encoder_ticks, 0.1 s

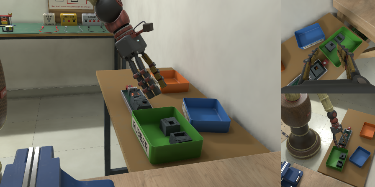R joints 15 21 44 77 95 -10 98, 747 -244 143, 52 -32 -79, -52 -85 0, 69. Torso joints 271. Camera 580 -1003 451, 14 91 -40, 99 -13 4
2222,2290,2549,2923,3127,1938,3164,69,271

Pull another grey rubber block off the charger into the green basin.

2153,2303,2527,2942,3190,1824,3260,69,270
